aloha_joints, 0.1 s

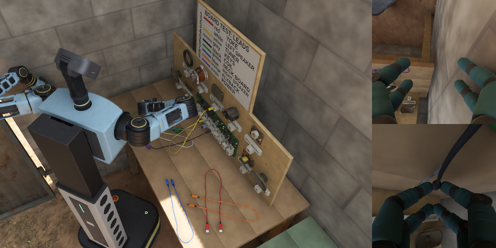R joints 80 24 -118 105 17 -70 20, 531 -61 47, 77 1 -64, -2 100 0, 8, tips 18 -8 131, 19 16 132, -19 5 130, -19 -8 130. L joints 83 147 -89 138 111 -62 -135, 243 435 197, 42 -23 -88, 50 87 1, 65, tips 19 40 131, 19 -41 131, -19 -41 131, -19 40 131. Torso joints 709. Base. Camera -553 -729 1318, 60 28 -75, 42 -91 0
[1.443, 2.573, -1.551, 2.414, 1.940, -1.079, -2.354, 0.58, 0.019, 0.040, 0.131, 0.019, -0.041, 0.131, -0.019, -0.041, 0.131, -0.019, 0.040, 0.131, 1.401, 0.427, -2.063, 1.835, 0.291, -1.224, 0.352, 0.07, 0.018, -0.008, 0.131, 0.019, 0.016, 0.132, -0.019, 0.005, 0.130, -0.019, -0.008, 0.130, 0.709, 0.000, 0.000, 0.000]

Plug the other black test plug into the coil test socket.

[1.443, 2.570, -1.551, 2.411, 1.941, -1.081, -2.354, 0.59, 0.019, 0.041, 0.131, 0.019, -0.041, 0.131, -0.019, -0.041, 0.131, -0.019, 0.041, 0.131, 1.382, 0.415, -2.068, 1.808, 0.276, -1.213, 0.360, 0.00, 0.018, -0.005, 0.129, 0.019, 0.010, 0.129, -0.019, 0.001, 0.129, -0.019, -0.004, 0.129, 0.709, 0.000, 0.000, 0.000]
